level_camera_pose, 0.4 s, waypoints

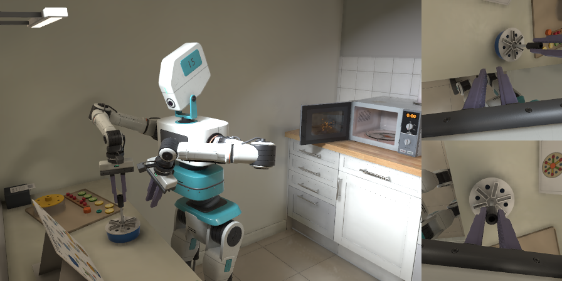R -390 609 1310, 0 100 0, -95 0 -30, 23. L -234 555 1170, -35 86 36, -59 -50 63, 22. Base. Camera 778, -1 27 96, 100 3 0
R402652577500600500405500470023 L442639542465586536441450563022 B500500500

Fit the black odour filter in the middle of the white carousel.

R402666577500600499405500470020
